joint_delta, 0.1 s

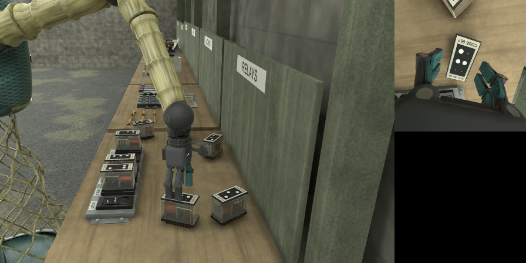R joints 117 36 -46 83 45 -40 -38, 480 -889 972, 0 -1 -100, -76 -65 1, 80. Torso joints 845. Base. Camera 57 -1673 1481, 49 80 -34, 85 -52 1

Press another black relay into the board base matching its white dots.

R476514525486502516501500 B500500500
